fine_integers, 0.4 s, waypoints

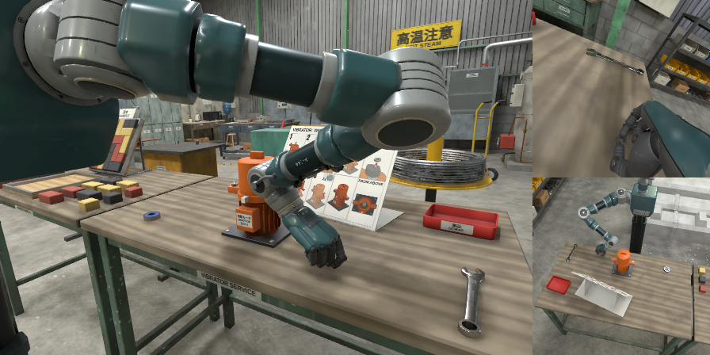R 398 -278 857, 21 -5 -98, -26 -97 0, 5, tips 18 32 107, 18 58 109, 7 45 62, -10 43 56, -22 42 51. Base. Camera -140 -499 1190, 81 54 -23, 55 -83 -4
39800,-27831,85728,30698,-4030,3358,459,1789,3226,10668,1811,5841,10871,662,4529,6231,-1015,4261,5592,-2196,4199,5091,0,0,0

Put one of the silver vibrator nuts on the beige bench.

39706,-27791,84865,30710,-4035,3281,0,1824,4037,10242,2010,4727,10255,665,4447,6287,-1027,4284,5563,-2130,4115,5151,8,17,4
